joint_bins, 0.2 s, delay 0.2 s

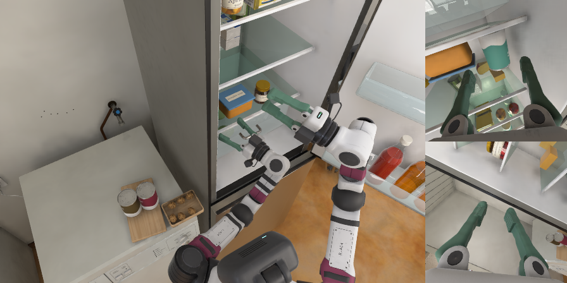R joints 114 25 64 -102 66 -96, 387 62 663, 32 93 19, 20 13 -97, 36. L joints 70 -15 69 -90 -90 -133, 554 173 336, 49 87 8, -87 50 0, 88. Torso joints 640. Camera -122 85 1145, 59 14 -79, 23 -97 0

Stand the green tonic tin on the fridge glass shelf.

done
